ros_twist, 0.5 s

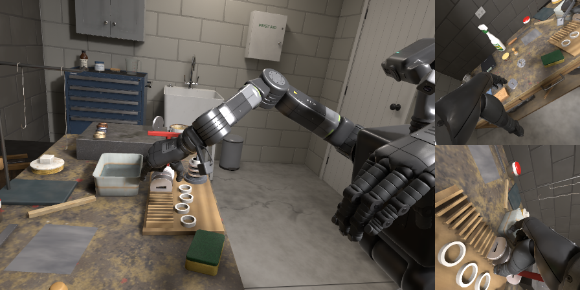R 661 -154 71, 2 -51 -86, 100 4 0, 54, tips 15 -1 124, 15 94 126, 6 43 74, -10 40 66, -21 39 59. L 381 282 238, 0 0 -100, -100 0 0, 96, tips 15 12 123, 21 -106 124, 4 -106 125, -13 -107 122, -28 -104 102. Base. Camera 657 542 411, -19 -93 -32, -98 16 12

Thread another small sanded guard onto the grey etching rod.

right_twist: {linear: {x: -0.001, y: -0.003, z: -0.027}, angular: {x: 0.00, y: 0.00, z: 0.00}}
right_gripper: {position: 0.047}
right_thumb: {thumb_x: 0.000, thumb_y: 0.015, thumb_z: 0.000}
right_index: {index_x: -0.002, index_y: -0.014, index_z: 0.000}
right_middle: {middle_x: 0.000, middle_y: 0.000, middle_z: 0.000}
right_ring: {ring_x: 0.000, ring_y: 0.000, ring_z: 0.000}
right_little: {little_x: 0.000, little_y: 0.000, little_z: 0.000}
left_twist: {linear: {x: 0.000, y: 0.000, z: 0.000}, angular: {x: 0.00, y: 0.00, z: 0.00}}
left_gripper: {position: 0.096}
left_thumb: {thumb_x: 0.000, thumb_y: 0.000, thumb_z: 0.000}
left_index: {index_x: 0.000, index_y: 0.000, index_z: 0.000}
left_middle: {middle_x: 0.000, middle_y: 0.000, middle_z: 0.000}
left_ring: {ring_x: 0.000, ring_y: 0.000, ring_z: 0.000}
left_little: {little_x: 0.000, little_y: 0.000, little_z: 0.000}
cmd_vel: {linear: {x: 0.000, y: 0.000}, angular: {z: 0.000}}
